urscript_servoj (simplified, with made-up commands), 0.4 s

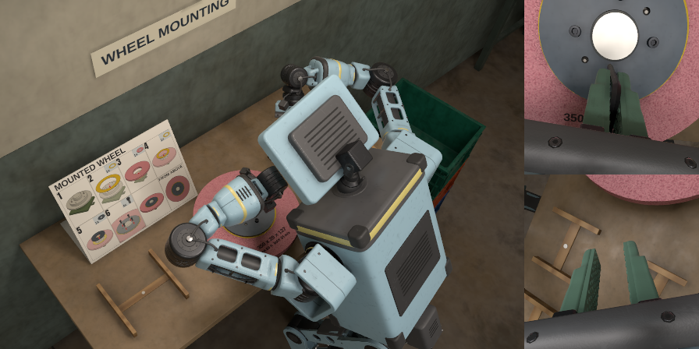R joints 122 52 -79 106 -53 93 -56, 423 -183 203, -36 41 -84, 88 46 -16, 24. L joints 136 33 -90 138 -89 86 -91, 359 89 170, 25 -7 -97, -28 -96 0, 6. Torso joints 369. Base. Camera -183 931 1733, 31 -49 -81, -79 -61 6
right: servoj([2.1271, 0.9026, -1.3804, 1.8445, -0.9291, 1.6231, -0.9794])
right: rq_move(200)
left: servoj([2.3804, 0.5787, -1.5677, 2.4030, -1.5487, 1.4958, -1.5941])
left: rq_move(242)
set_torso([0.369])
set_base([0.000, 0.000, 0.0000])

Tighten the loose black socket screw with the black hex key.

right: servoj([2.1281, 0.9022, -1.3800, 1.8440, -0.9286, 1.6237, -0.9789])
left: servoj([2.4140, 0.5198, -1.6148, 2.3307, -1.5606, 1.5394, -1.3094])
left: rq_move(255)
set_base([0.000, 0.000, -0.0001])
